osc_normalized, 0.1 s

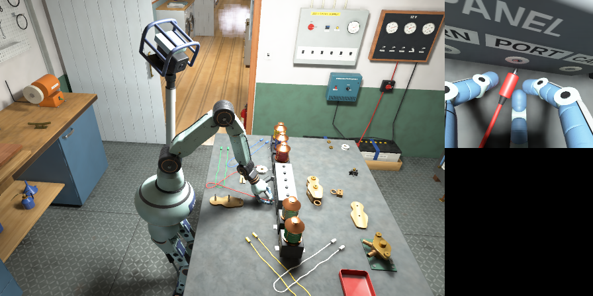R 519 8 13, 57 -18 -80, -33 -94 -3, 19, tips 0 -35 146, 12 7 147, -3 2 144. Base. Camera 352 -1206 1196, -7 82 -57, 100 9 1

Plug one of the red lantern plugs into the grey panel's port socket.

[0.000, 0.000, 0.000, 0.000, 0.000, 0.000, 0.70, 0.000, 0.000, 0.000, 0.000, 0.000, 0.000, 0.000, 0.000, 0.000, 0.000, 0.000, 0.000]
